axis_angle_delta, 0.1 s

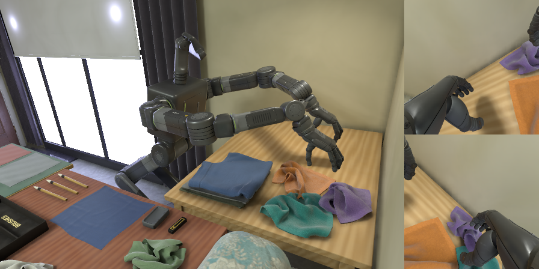R 734 -122 906, 3 0 -100, 99 13 3, 64, tips 15 7 124, 21 86 125, 4 86 125, -13 87 122, -28 89 109. L 706 99 906, 3 0 -100, -99 -13 -3, 64, tips 15 -7 125, 21 -86 126, 4 -86 125, -13 -87 122, -27 -89 109. Base. Camera 851 -1044 1413, -50 77 -40, 85 52 -7

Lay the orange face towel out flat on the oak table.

right position: -0.1 0.0 0.1; rotation: 0.37 -0.74 0.56 0.1; gripper: 6.4; index: 0.0 0.0 0.0; middle: 0.0 0.0 0.0; ring: 0.0 0.0 0.0; little: 0.0 -0.1 0.0
left position: -0.2 -0.1 0.2; rotation: 0.79 -0.59 -0.17 0.1; gripper: 6.5; thumb: 0.0 0.0 0.0; index: 0.0 0.0 0.0; middle: 0.0 0.0 0.0; ring: 0.0 0.0 0.0; little: 0.0 0.1 0.0
base: 3.1 0.2 0.0
